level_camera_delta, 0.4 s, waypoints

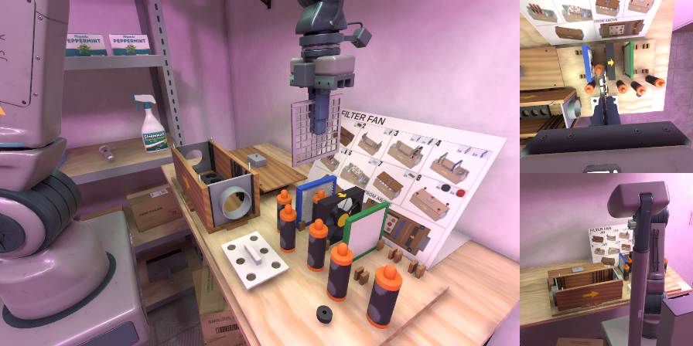R 106 117 447, 4 100 2, 50 0 -87, 3. Base. Camera 416, -2 42 91, 100 4 0

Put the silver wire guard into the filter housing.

R378499580503500495497 B500500500
